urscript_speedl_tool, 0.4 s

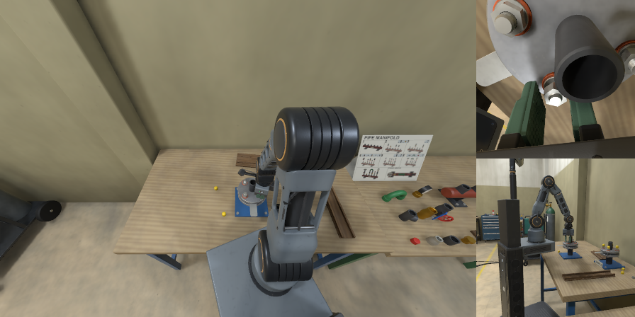R 104 636 368, 0 100 0, 27 0 96, 25. Base. Head -21 48. Camera 1610, 0 74 67, 100 0 0

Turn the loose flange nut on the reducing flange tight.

speedl(in_tool([0.000, 0.001, 0.001, 0.00, 0.00, -2.00]), a=5)
rq_move(186)
set_base([0.000, 0.000, 0.000])
set_head([0.00, 0.00])
